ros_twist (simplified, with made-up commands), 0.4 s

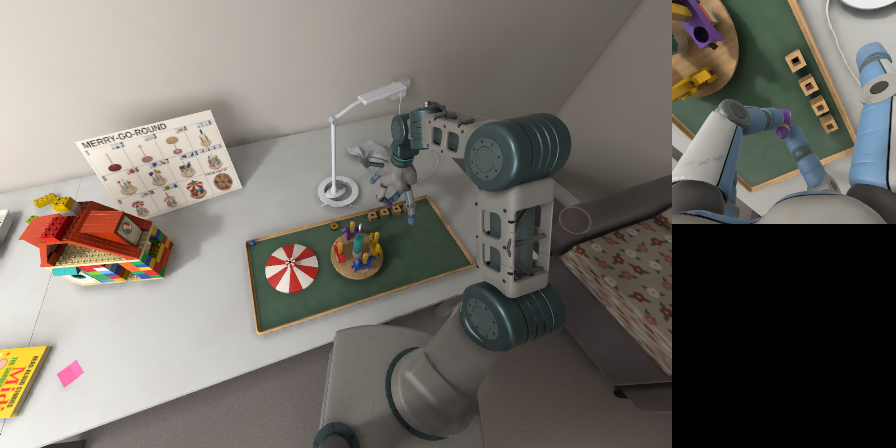R 571 73 893, 0 0 -100, 64 -76 0, 7, tips 0 -14 156, 98 0 155, 0 12 157, -98 0 156. Base. Head 8 55. Camera 11 173 1526, 57 8 -82, 14 -99 0

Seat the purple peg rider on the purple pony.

twist: {linear: {x: -0.083, y: 0.089, z: 0.005}, angular: {x: -0.07, y: 0.08, z: 1.38}}
gripper: {position: 0.000}
thumb: {thumb_x: 0.000, thumb_y: 0.000, thumb_z: 0.000}
index: {index_x: 0.000, index_y: 0.000, index_z: 0.000}
middle: {middle_x: 0.000, middle_y: 0.000, middle_z: 0.000}
ring: {ring_x: 0.000, ring_y: 0.000, ring_z: 0.000}
cmd_vel: {linear: {x: 0.000, y: 0.000}, angular: {z: 0.000}}
head: {pan: 0.00, tilt: 0.00}
